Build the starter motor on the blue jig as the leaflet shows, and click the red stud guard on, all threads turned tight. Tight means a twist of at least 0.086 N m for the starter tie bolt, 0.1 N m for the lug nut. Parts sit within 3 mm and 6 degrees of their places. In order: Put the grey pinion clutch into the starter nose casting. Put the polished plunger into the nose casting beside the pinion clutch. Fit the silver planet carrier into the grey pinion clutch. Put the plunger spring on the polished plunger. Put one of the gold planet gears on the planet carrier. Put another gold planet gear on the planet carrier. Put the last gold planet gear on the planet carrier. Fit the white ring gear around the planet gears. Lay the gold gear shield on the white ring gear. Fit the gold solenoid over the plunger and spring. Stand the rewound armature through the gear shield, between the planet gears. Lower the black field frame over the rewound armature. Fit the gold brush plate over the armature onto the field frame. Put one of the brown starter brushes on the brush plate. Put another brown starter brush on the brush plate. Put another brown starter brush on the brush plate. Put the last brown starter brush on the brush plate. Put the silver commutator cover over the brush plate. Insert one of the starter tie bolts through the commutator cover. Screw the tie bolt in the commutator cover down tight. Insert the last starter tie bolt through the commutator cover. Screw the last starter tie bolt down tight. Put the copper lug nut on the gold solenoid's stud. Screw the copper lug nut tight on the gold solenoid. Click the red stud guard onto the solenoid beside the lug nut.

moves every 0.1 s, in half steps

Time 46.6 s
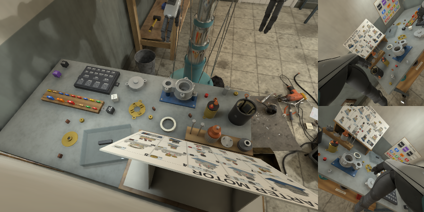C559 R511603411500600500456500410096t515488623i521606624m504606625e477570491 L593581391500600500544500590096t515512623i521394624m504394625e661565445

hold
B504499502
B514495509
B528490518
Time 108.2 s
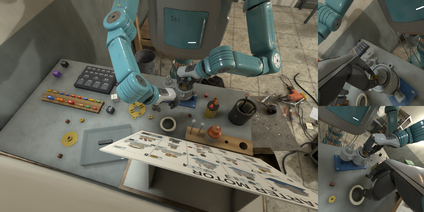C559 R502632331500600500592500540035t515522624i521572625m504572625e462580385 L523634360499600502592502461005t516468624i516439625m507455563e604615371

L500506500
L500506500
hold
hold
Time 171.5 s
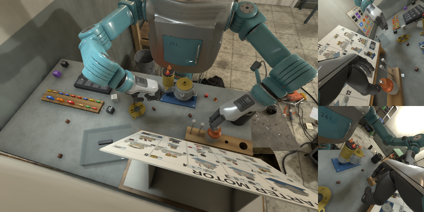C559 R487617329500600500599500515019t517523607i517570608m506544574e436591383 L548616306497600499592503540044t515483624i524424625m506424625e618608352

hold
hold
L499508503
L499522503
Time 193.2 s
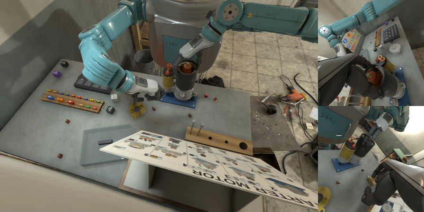C559 R487617329500600500599500515019t517523607i517570608m506544574e436591383 L524610363502600499594498535075t516497625i524407626m506407626e618567356

L499496503
L499496503
L501496502
L501498502
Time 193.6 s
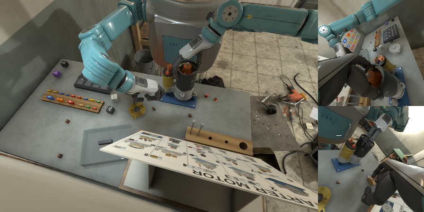C559 R487617329500600500599500515019t517523607i517570608m506544574e436591383 L524612363502600499594498535075t514497625i524407626m506407626e618568356

L501500502
L498504501
L500504500t503455492
L500502500
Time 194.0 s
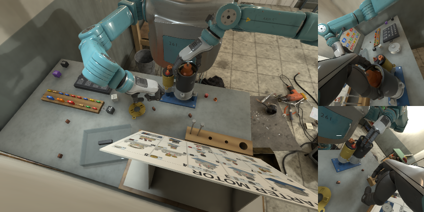C559 R487617329500600500599500515019t517523607i517570608m506544574e436591383 L524614363502600499594498535075t514497625i524407626m506407626e618569356

L501498502
L501496502
L500494500
L500494500
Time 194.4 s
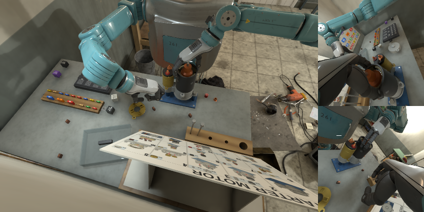C559 R487617329500600500599500515019t517523607i517570608m506544574e436591383 L524615363502600499594498535075t514497625i524407626m506407626e618569355

hold
Lt504455492
hold
hold
Rt500500501i499501502
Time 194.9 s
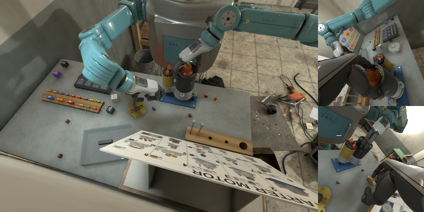C559 R487617329500600500599500515019t517523607i517570608m506544574e436591383 L524615363502600499594498535075t515497625i524407626m506407626e618569355

Rt501495508i498508510
Rt501483516i498521517
Rt501471515i499528513
Rt499471508i501522506
